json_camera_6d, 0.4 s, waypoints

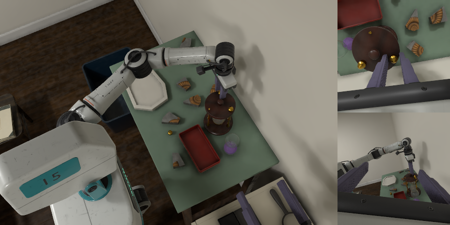R 250 210 904, -35 -79 50, 90 -14 42, 128. L 206 -82 1347, 8 44 90, -38 -82 43, 30. Base. Camera 1370, -8 -44 -89
{"right": {"position": [0.250, 0.210, 0.904], "rotation": [0.261, -0.595, -0.760, 0.899, -0.137, 0.416], "gripper": 0.128}, "left": {"position": [0.206, -0.082, 1.347], "rotation": [-0.923, 0.372, -0.100, -0.377, -0.819, 0.433], "gripper": 0.030}, "base": [0.000, 0.000, 0.000]}

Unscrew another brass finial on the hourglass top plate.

{"right": {"position": [0.250, 0.210, 0.904], "rotation": [0.261, -0.595, -0.760, 0.899, -0.137, 0.416], "gripper": 0.128}, "left": {"position": [0.206, -0.082, 1.347], "rotation": [-0.923, 0.371, -0.099, -0.376, -0.819, 0.433], "gripper": 0.000}, "base": [0.000, 0.000, 0.000]}
